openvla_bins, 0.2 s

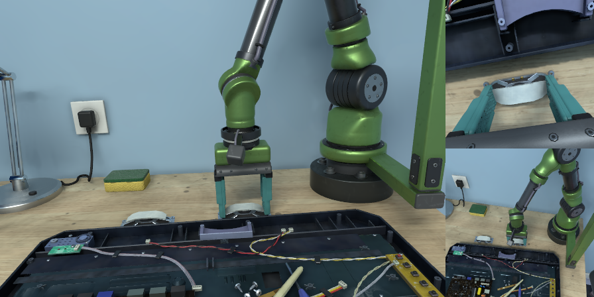R 40 110 600, 6 96 29, -100 7 -2, 71. Camera 298, -6 -96 -29

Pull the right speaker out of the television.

128 129 129 128 128 128 233
